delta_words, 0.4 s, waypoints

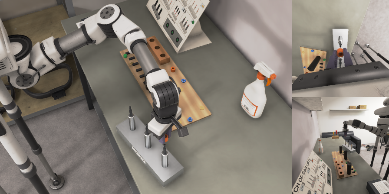R 20 976 612, -1 100 1, -65 0 -76, 19. Base. Camera 1209, -3 78 63, 100 4 0

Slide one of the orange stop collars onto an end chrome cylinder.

R down 35 near 1 close 19 B500500500
